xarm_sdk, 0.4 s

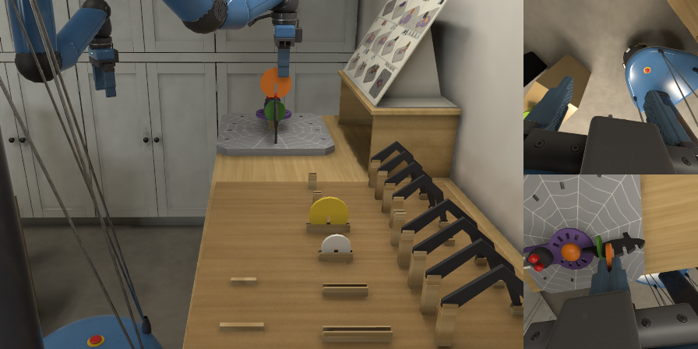R 628 11 209, 0 0 -100, -53 -85 0, 5. L 270 420 126, 0 1 -100, 0 -100 -1, 94. Base. Camera -154 -1081 470, 51 77 -38, 84 -55 1
right.set_servo_cartesian([628.3, 11.4, 208.8, 179.9, 0.0, -31.8])
right.set_gripper_position(45)
left.set_servo_cartesian([270.3, 420.2, 126.0, -179.7, -0.1, -0.1])
left.set_gripper_position(850)
base.move(0.0, 0.0, 0.0)

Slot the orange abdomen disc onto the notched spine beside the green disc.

right.set_servo_cartesian([628.6, 10.8, 198.9, 180.4, 0.0, -31.8])
right.set_gripper_position(0)
left.set_servo_cartesian([270.2, 419.9, 126.2, -179.6, -0.1, -0.1])
base.move(-0.1, -0.1, 0.0)
